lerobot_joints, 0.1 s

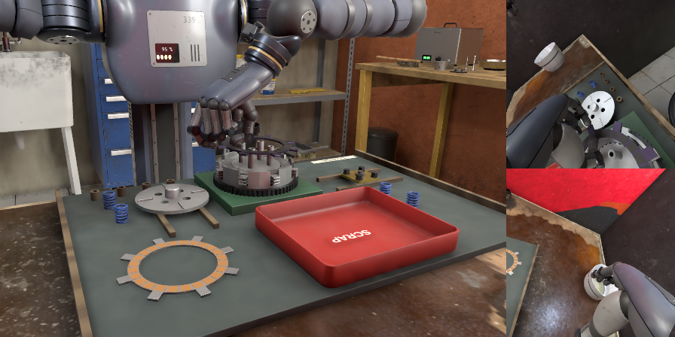R joints 107 70 -69 118 -103 106 -117, 461 -346 297, 0 0 -100, 92 -39 0, 96, tips 15 -12 123, 21 106 124, 4 106 125, -13 107 122, -28 104 102. L joints 93 31 -94 105 102 -52 -15, 454 -17 87, -3 1 -100, -7 100 1, 11, tips 18 -28 107, 18 -63 108, 6 -44 67, -10 -41 60, -22 -40 54. Torso joints 528. Camera 1061 -232 268, -87 38 -31, 40 92 2
{"right_j1.pos": 107.4, "right_j2.pos": 70.0, "right_j3.pos": -69.0, "right_j4.pos": 117.7, "right_j5.pos": -102.8, "right_j6.pos": 106.2, "right_j7.pos": -117.0, "right_grip.pos": 100, "right_thumb_x.pos": 15.0, "right_thumb_y.pos": -12.0, "right_thumb_z.pos": 123.1, "right_index_x.pos": 21.1, "right_index_y.pos": 105.6, "right_index_z.pos": 124.2, "right_middle_x.pos": 4.0, "right_middle_y.pos": 106.3, "right_middle_z.pos": 125.3, "right_ring_x.pos": -12.5, "right_ring_y.pos": 106.7, "right_ring_z.pos": 121.6, "right_little_x.pos": -28.1, "right_little_y.pos": 104.4, "right_little_z.pos": 102.2, "left_j1.pos": 92.7, "left_j2.pos": 31.1, "left_j3.pos": -94.1, "left_j4.pos": 105.5, "left_j5.pos": 101.5, "left_j6.pos": -51.7, "left_j7.pos": -14.8, "left_grip.pos": 11, "left_thumb_x.pos": 17.6, "left_thumb_y.pos": -27.5, "left_thumb_z.pos": 106.8, "left_index_x.pos": 18.3, "left_index_y.pos": -63.0, "left_index_z.pos": 107.7, "left_middle_x.pos": 6.5, "left_middle_y.pos": -43.5, "left_middle_z.pos": 67.2, "left_ring_x.pos": -9.7, "left_ring_y.pos": -41.3, "left_ring_z.pos": 59.9, "left_little_x.pos": -21.7, "left_little_y.pos": -40.1, "left_little_z.pos": 54.2, "t1.pos": 527.5}

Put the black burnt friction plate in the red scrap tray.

{"right_j1.pos": 106.9, "right_j2.pos": 70.4, "right_j3.pos": -69.3, "right_j4.pos": 118.3, "right_j5.pos": -103.0, "right_j6.pos": 105.7, "right_j7.pos": -116.7, "right_grip.pos": 100, "right_thumb_x.pos": 14.9, "right_thumb_y.pos": -12.0, "right_thumb_z.pos": 123.1, "right_index_x.pos": 21.1, "right_index_y.pos": 105.6, "right_index_z.pos": 124.2, "right_middle_x.pos": 3.9, "right_middle_y.pos": 106.3, "right_middle_z.pos": 125.3, "right_ring_x.pos": -12.6, "right_ring_y.pos": 106.7, "right_ring_z.pos": 121.6, "right_little_x.pos": -28.2, "right_little_y.pos": 104.3, "right_little_z.pos": 102.2, "left_j1.pos": 93.8, "left_j2.pos": 31.3, "left_j3.pos": -93.3, "left_j4.pos": 105.2, "left_j5.pos": 103.1, "left_j6.pos": -52.9, "left_j7.pos": -15.1, "left_grip.pos": 8, "left_thumb_x.pos": 17.5, "left_thumb_y.pos": -29.2, "left_thumb_z.pos": 105.1, "left_index_x.pos": 17.9, "left_index_y.pos": -59.0, "left_index_z.pos": 106.9, "left_middle_x.pos": 6.5, "left_middle_y.pos": -43.5, "left_middle_z.pos": 67.3, "left_ring_x.pos": -9.7, "left_ring_y.pos": -41.4, "left_ring_z.pos": 60.0, "left_little_x.pos": -21.4, "left_little_y.pos": -40.9, "left_little_z.pos": 53.4, "t1.pos": 532.1}
